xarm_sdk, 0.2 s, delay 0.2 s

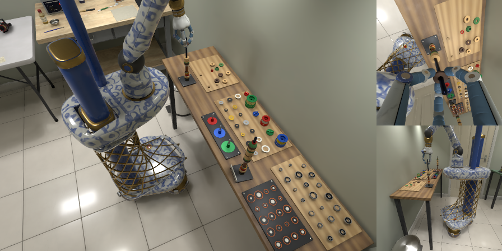R 407 68 1046, 8 -19 -98, 43 -88 21, 25, tips 0 -17 145, 18 10 147, -21 10 147. Base. Camera -250 -774 1760, 37 46 -81, 77 -63 -1
arm.set_servo_cartesian([406.5, 67.6, 1046.0, 168.1, 0.4, 25.7])
arm.set_gripper_position(149)
arm.move_thumb(0.0, -17.3, 144.6)
arm.move_index(18.1, 10.3, 146.6)
arm.move_middle(-20.9, 10.0, 147.1)
base.move(0.0, 0.0, 0.0)

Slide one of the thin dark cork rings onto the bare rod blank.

arm.set_servo_cartesian([405.0, 69.2, 1009.3, 156.7, 0.3, 25.5])
arm.set_gripper_position(59)
arm.move_thumb(0.0, -12.8, 142.3)
arm.move_index(4.0, 2.8, 139.1)
arm.move_middle(-3.8, 2.5, 139.1)
base.move(0.0, 0.1, 0.0)
